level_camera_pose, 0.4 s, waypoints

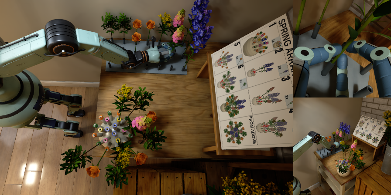R 179 874 563, 94 14 32, 32 3 -95, 9, tips 0 -9 144, 12 7 146, -13 8 147. Base. Camera 955, 4 95 32, 100 -4 0
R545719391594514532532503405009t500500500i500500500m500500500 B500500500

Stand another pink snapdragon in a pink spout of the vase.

R544719391594514532532503405000t500508496i497494498m502496499
